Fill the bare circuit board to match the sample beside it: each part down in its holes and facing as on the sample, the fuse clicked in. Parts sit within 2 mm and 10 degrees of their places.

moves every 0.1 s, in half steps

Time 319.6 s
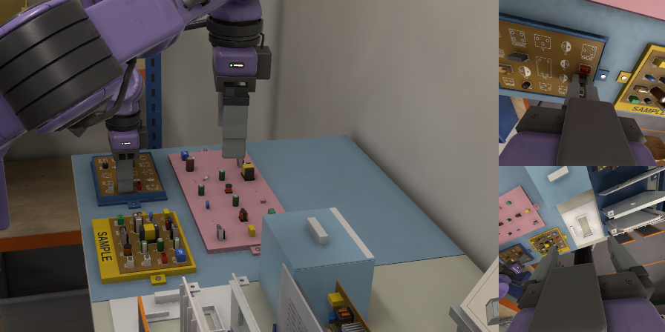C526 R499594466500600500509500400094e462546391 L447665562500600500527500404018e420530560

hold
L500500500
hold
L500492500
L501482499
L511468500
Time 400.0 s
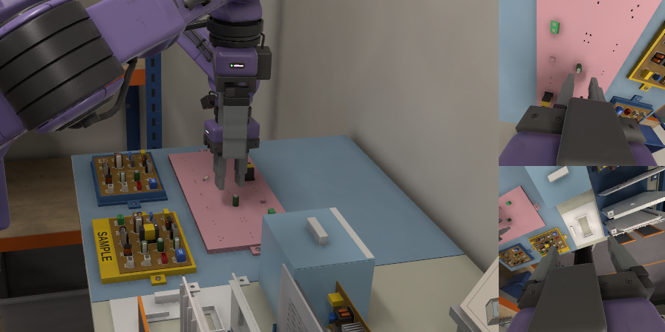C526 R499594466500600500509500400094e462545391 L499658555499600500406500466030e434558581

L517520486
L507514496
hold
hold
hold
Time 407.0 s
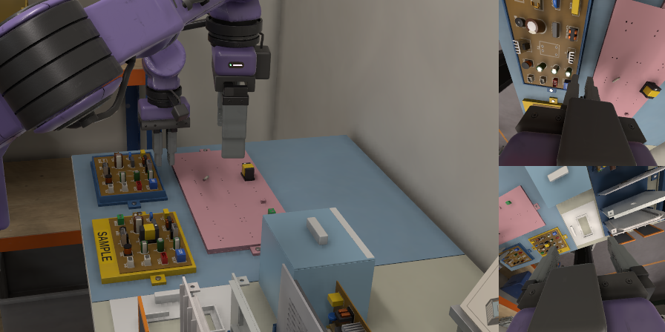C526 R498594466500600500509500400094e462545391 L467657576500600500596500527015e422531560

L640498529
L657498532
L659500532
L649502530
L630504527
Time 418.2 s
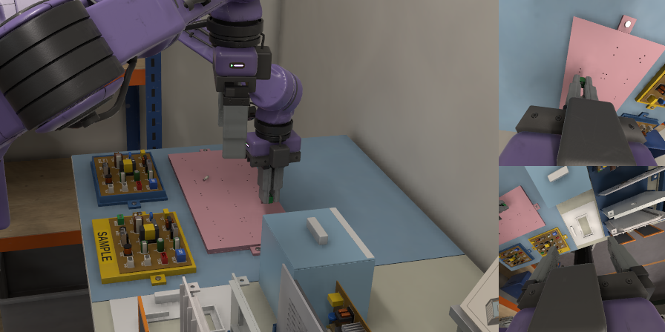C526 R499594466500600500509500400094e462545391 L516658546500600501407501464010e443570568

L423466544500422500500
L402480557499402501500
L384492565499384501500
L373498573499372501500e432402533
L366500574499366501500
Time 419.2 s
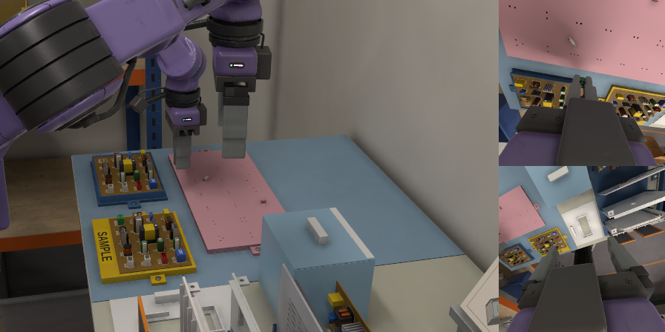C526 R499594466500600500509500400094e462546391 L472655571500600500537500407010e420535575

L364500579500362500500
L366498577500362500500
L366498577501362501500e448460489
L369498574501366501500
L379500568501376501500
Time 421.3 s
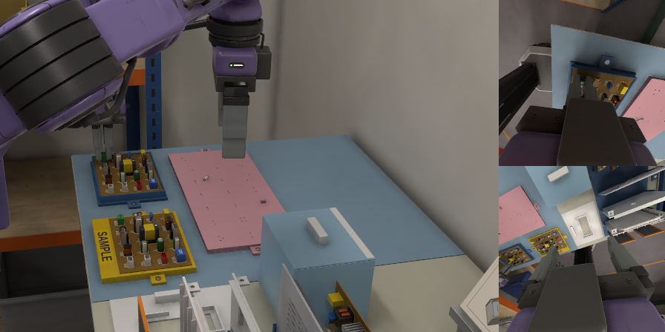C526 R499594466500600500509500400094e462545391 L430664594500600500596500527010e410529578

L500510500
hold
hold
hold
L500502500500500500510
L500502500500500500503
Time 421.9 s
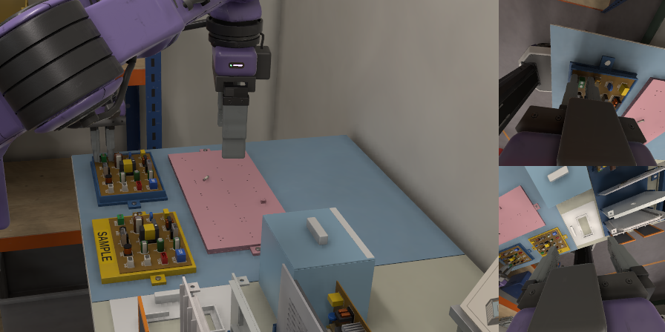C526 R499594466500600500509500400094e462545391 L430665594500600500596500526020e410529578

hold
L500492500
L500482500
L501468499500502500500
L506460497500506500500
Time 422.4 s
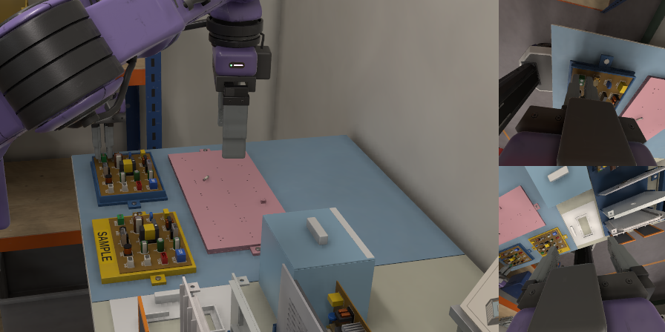C526 R499594466500600500509500400094e462545391 L431662594500600500597500526013e409528577

L518460496500522500500
L534466492500540500500
L557478487500568500500
L578488480499590501523
L597494476499612501500
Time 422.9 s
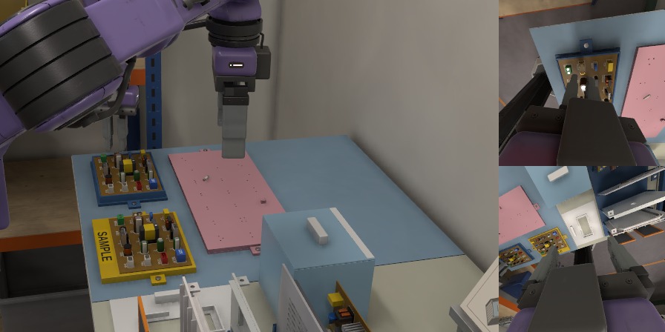C526 R499594466500600500509500400094e462545391 L439657592500600500600500490033e407526575

L608498473500624500500e525528526
L612500472500632500500e528534534
L616500471501636499500e528540540
L616498471501636499500
L618498472499636499500
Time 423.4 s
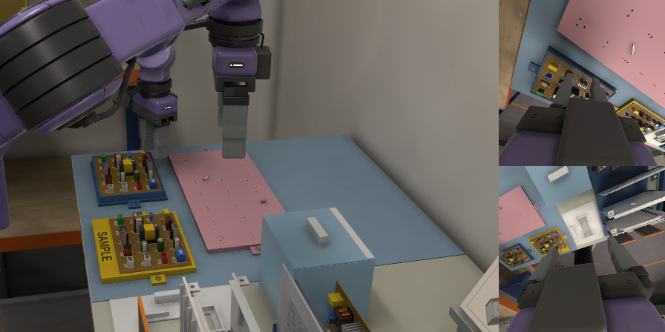C526 R499594466500600500509500400094e462545391 L461657586499600500556501417036e413532580

L618498472499634499500
L615500472499632499500
L604508475500620497500
L589516477501604499500
L568528484501578499500
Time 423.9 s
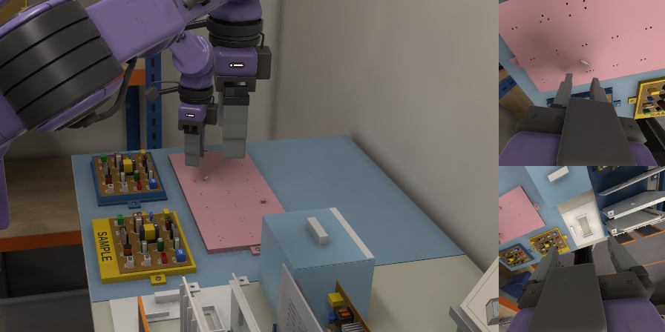C526 R499594466500600500509500400094e462545391 L481658581500600500479500402036e420544587

L547538488500556500500
L527540493499532499500
L513534496499516499500
L504522499
hold
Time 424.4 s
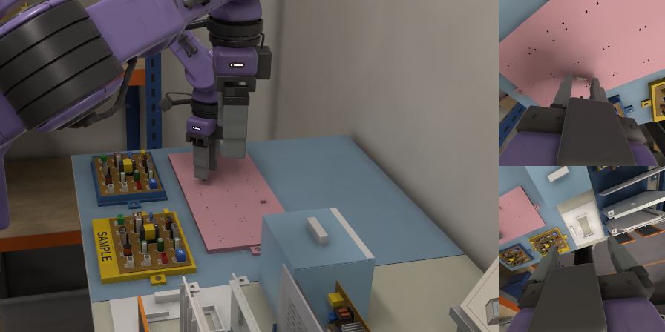C526 R499594466500600500509500400094e462545391 L486664580500600500460500408036e425551589

hold
hold
hold
L501506501500502500500
L501512501500504500500
L503516503500506500500
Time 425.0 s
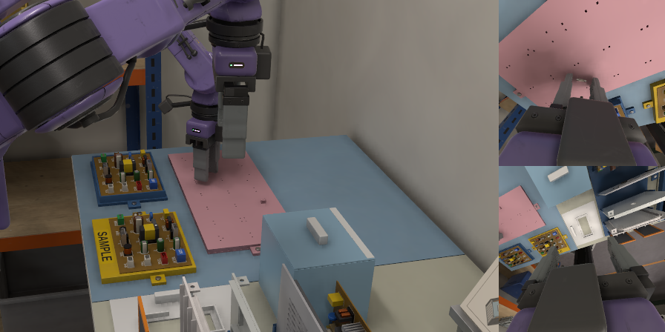C526 R499594466500600500509500400094e462545391 L486665580500600500459500409036e426552589

L501514501
L501510501
L500506500500500500480
hold
hold
hold
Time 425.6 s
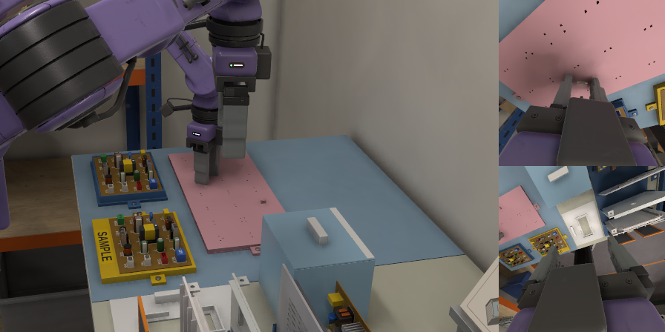C526 R499594466500600500509500400094e462545391 L486667580500600500458500409036e426554589

hold
hold
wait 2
L500498500500500500496
L500490500500500500505
L497478500e487490507
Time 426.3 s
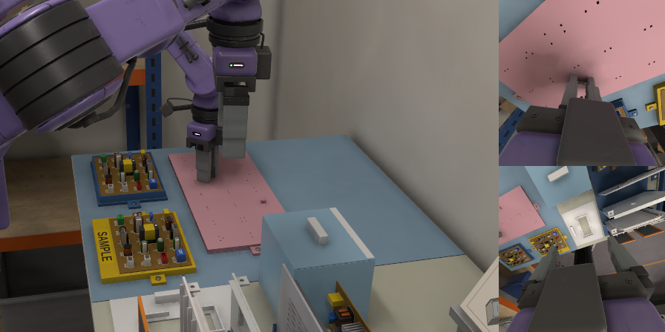C526 R499594466500600500509500400094e462545391 L486667580500600500458500409019e426554589

L489462503500496500500
L477450505500492500500
L456446515500482500500
L432454522500472500500
L401470532500458500500
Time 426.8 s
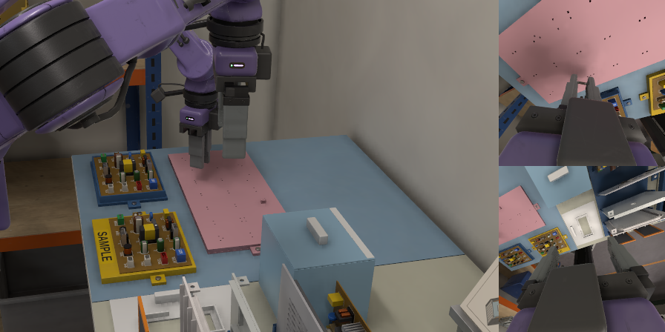C526 R499594466500600500509500400094e462546391 L481659582501600500465500406019e420546590

L374484539500448500500
L352494546500440503500
L341498549500434503500e411440506
L345500547500436503500e417448503
L359500542499442501500
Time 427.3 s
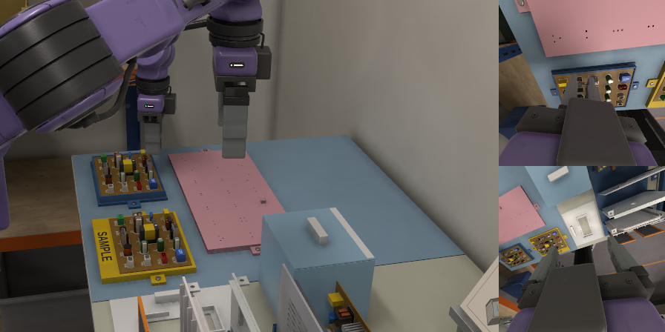C526 R499594466500600500509500400094e462546391 L455656591501600500502500400019e404535591

L385500534499452501500
L411502526499462501500
L442506518501474501500
L466510511
L483516505
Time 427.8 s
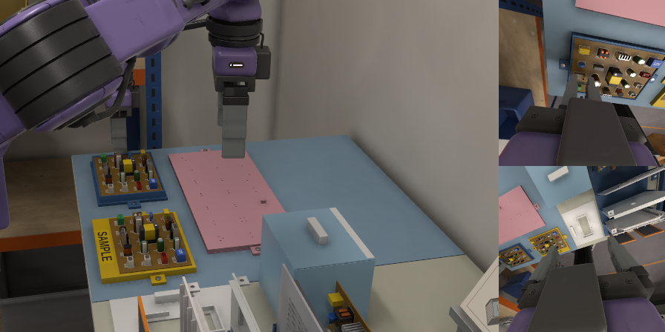C526 R498594466500600500509500400094e462545391 L438657595500600500526500403019e396530591

L493520504
L497520503
L499518501
L500512500
hold
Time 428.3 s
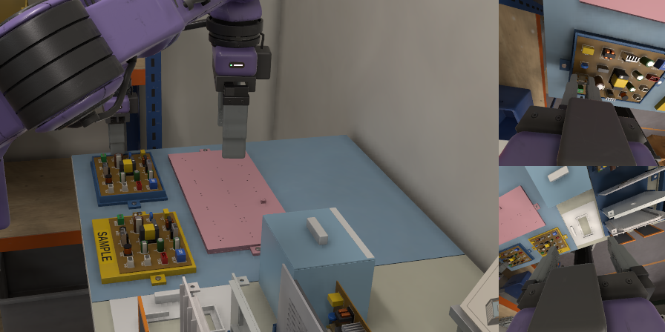C526 R499594466500600500509500400094e462545391 L437661596500600500527500404019e399531591

hold
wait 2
L500502500
L500504500500498500500
L501506501
L501506501
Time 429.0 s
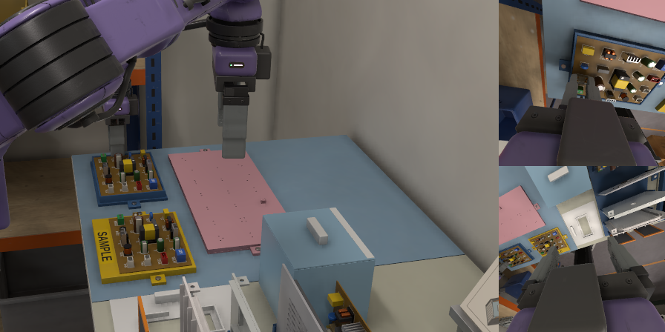C526 R499594466500600500509500400094e462545391 L437661596500600500527500404019e399532591

hold
L500504500500500500510
L499502499500500500505
hold
hold
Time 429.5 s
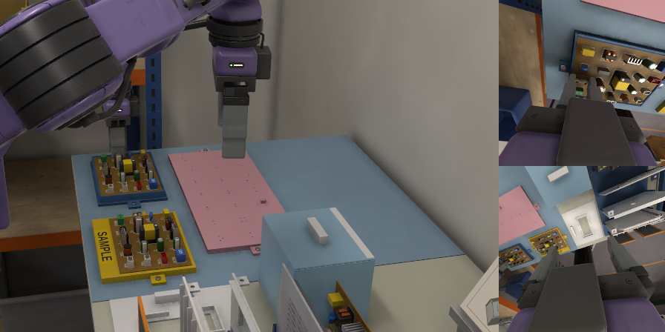C526 R499594466500600500509500400094e462545391 L437662596500600500527500404024e400532591

L500500500
hold
hold
L500496500
L500492500
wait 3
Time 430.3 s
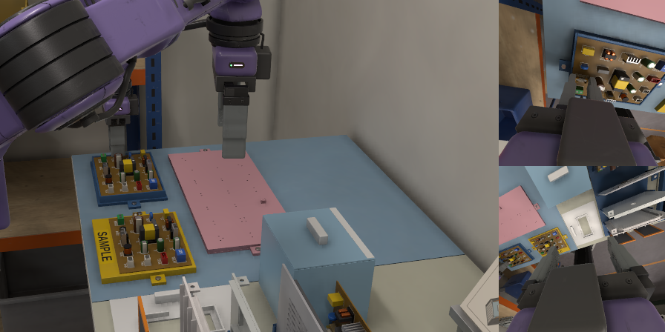C526 R499594466500600500509500400094e462545391 L437661596500600500527500404024e399531591

hold
L497500508
L494500517
L493500524
L493500524
L494500517500502500500
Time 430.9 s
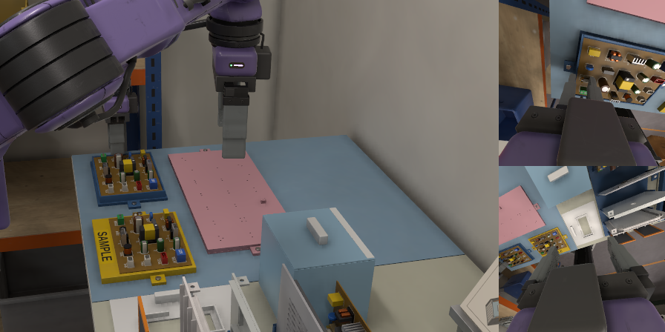C526 R499594466500600500509500400094e462545391 L437661599500600500528500404024e398532592

L496502510
L499506504
L499510501
L499512501
L500512500
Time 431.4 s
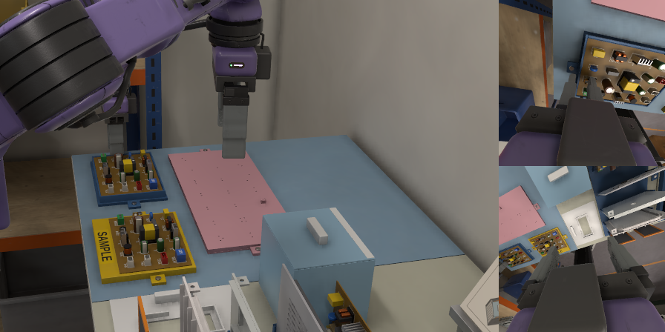C526 R499594466500600500509500400094e462545391 L436662600500600500527500404024e398533593

L500512500
L500514500
hold
hold
hold
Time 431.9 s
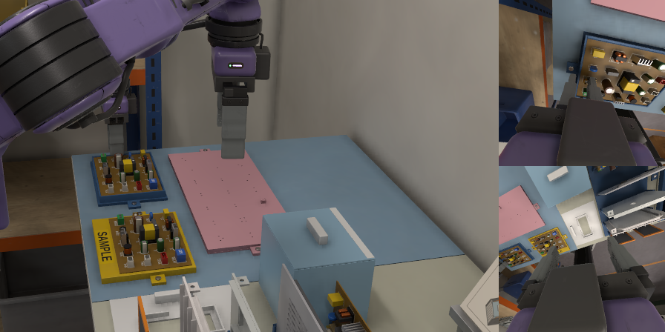C526 R498594466500600500509500400094e462545391 L436662600501600500526500404024e398533594

L499508501
L499500501
L499484501
L501466499
L514440489
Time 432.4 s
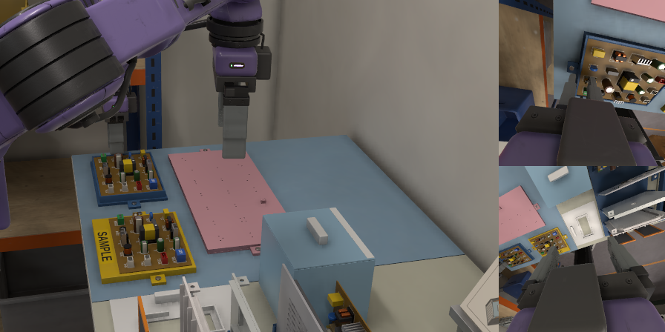C526 R499594466500600500509500400094e462545391 L436661600500600500527500404024e396532593

L526422475500500500540e458468477
L544414457500500500540e466468471
L557412444499500501540
L566420439499500501516
L567430437
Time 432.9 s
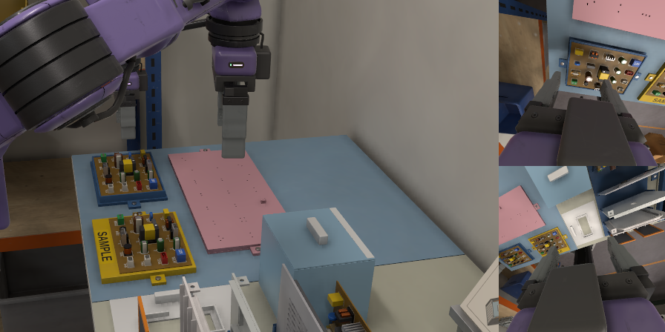C526 R499594466500600500509500400094e462545391 L444645593500600500527500404080e391526587

L557448444
L544464457
L527480471
L514490486
hold
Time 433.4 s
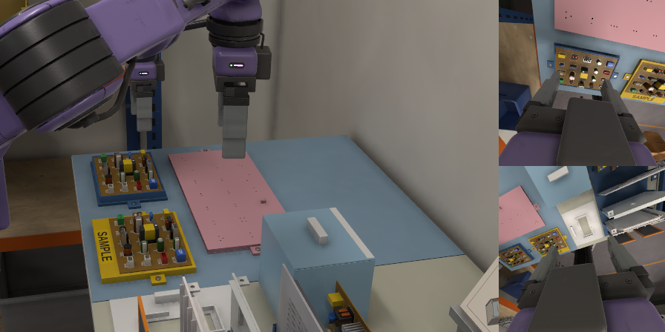C526 R499594466500600500509500400094e462545391 L452638585500600500527500404080e393524583

hold
hold
hold
hold
hold
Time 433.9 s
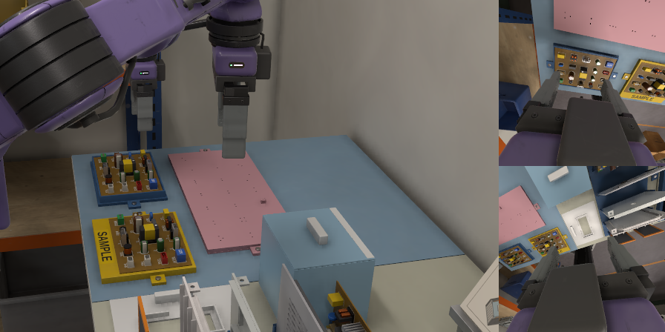C526 R499594466500600500509500400094e462545391 L453638585500600500527500404080e393524583

hold
hold
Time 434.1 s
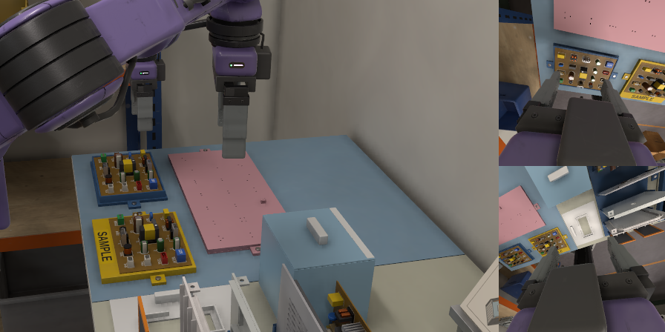C526 R499594466500600500509500400094e462545391 L453638585500600500527500404080e393524583

L500500500
done
